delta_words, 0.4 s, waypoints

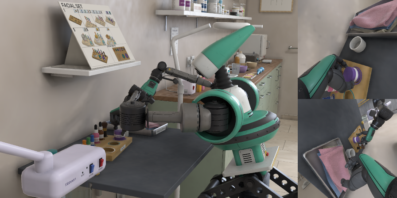R -14 436 2146, -37 89 27, -27 18 -95, 36, tips 15 21 124, 21 72 125, 4 73 125, -12 72 122, -27 75 109. L -127 503 1859, -16 98 -13, 60 -1 -80, 27, tips 15 -18 124, 15 -75 125, 7 -45 63, -10 -43 56, -22 -42 51. Base. Camera 1343, 0 18 98, 100 -2 0

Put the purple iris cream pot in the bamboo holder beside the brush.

R right 0 open 1t500499500i500500500m500500500r500500500l500500500 L down 9 close 15t502478495i502521495m500500500r500501500l501500500 B500500500
